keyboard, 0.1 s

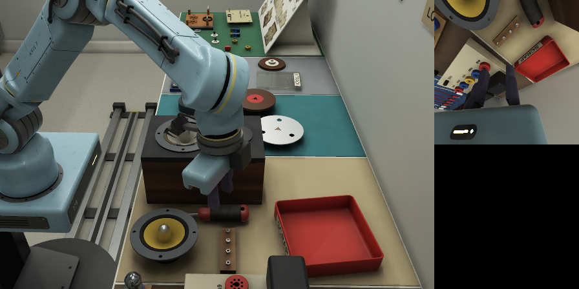R 11 471 518, 8 100 1, 51 -5 86, 31. Base. Camera 641, 0 60 80, 100 1 0

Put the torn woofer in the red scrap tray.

> a6 r3 w15 i2 e11 l3
